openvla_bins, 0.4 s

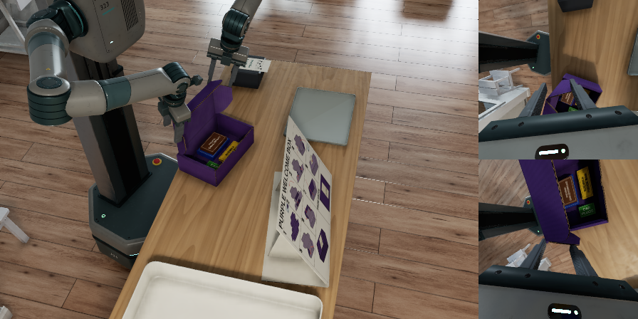R -211 -91 1654, -13 51 85, 52 76 -37, 61. L -67 -262 1803, -22 61 76, 96 25 8, 60. Base. Camera 1345, -4 -68 -73

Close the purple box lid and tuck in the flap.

150 127 134 133 131 126 120 132 149 116 123 125 130 119 128 128 128
